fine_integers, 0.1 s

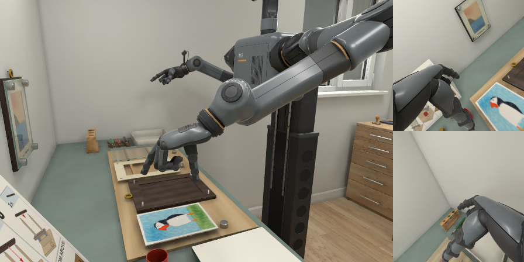R 368 -471 360, 75 34 -56, 39 -92 -3, 71, tips 17 -13 122, 29 105 124, 6 44 75, -13 40 67. L 577 365 194, 16 -11 -98, -95 23 -18, 71, tips 17 13 122, 29 -105 124, 6 -44 75, -13 -40 66. Base. Camera 735 886 425, -38 -89 -23, -92 39 0
36756,-47114,35958,-25509,-4983,-13431,7092,1680,-1296,12184,2895,10489,12353,560,4403,7527,-1307,3999,6731,57689,36480,19378,-18855,24142,-2846,7088,1684,1295,12185,2896,-10491,12352,560,-4394,7524,-1310,-4012,6645,0,0,0

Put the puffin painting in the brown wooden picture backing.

36761,-47133,35941,-25510,-4978,-13431,7113,1682,-1267,12195,2905,10495,12350,560,4401,7515,-1296,3964,6764,56275,38901,17519,-21735,23262,-2710,7109,1683,1261,12197,2905,-10494,12350,560,-4392,7513,-1300,-4014,6635,-25,0,5
